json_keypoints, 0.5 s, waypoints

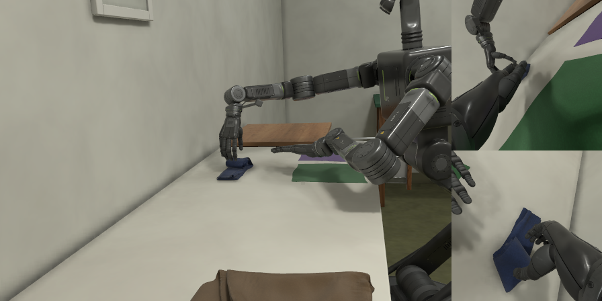R 624 -166 851, -9 -24 -97, 33 91 -25, 70, tips 15 4 125, 21 89 126, 4 89 126, -12 90 122, -28 92 108. L 420 -65 796, 41 -26 -87, -61 64 -48, 30, tips 55 -104 74, 26 -144 97, 4 -153 102, -18 -145 97, -40 -123 85. Base. Camera 613 1521 1227, 3 -98 -21, -100 -2 -7
{"right": {"points": [635.3, -138.2, 966.7, 609.4, -207.3, 861.9, 639.5, -125.6, 839.2], "thumb": [14.9, 4.0, 124.6], "index": [20.9, 89.1, 125.7], "middle": [4.1, 88.8, 125.7], "ring": [-12.5, 90.2, 122.0], "little": [-27.7, 91.7, 108.3]}, "left": {"points": [371.1, -33.2, 900.9, 405.0, -49.0, 784.2, 435.2, -80.7, 807.9], "thumb": [55.1, -103.8, 74.3], "index": [26.4, -143.6, 96.6], "middle": [4.1, -153.5, 102.2], "ring": [-17.6, -145.1, 97.4], "little": [-39.7, -122.6, 85.3]}, "base": [0.0, 0.0, 0.000]}

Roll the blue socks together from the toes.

{"right": {"points": [625.4, -163.7, 992.0, 603.0, -217.2, 877.7, 637.0, -134.7, 867.7], "thumb": [15.0, 4.1, 124.6], "index": [20.8, 88.8, 125.6], "middle": [4.1, 88.4, 125.6], "ring": [-12.5, 90.4, 122.0], "little": [-27.6, 91.2, 108.5]}, "left": {"points": [371.0, -33.1, 900.7, 404.9, -48.8, 784.0, 435.2, -80.5, 807.6], "thumb": [55.1, -103.8, 74.4], "index": [26.4, -143.7, 96.5], "middle": [4.1, -153.6, 102.0], "ring": [-17.5, -145.1, 97.4], "little": [-39.4, -122.5, 84.9]}}
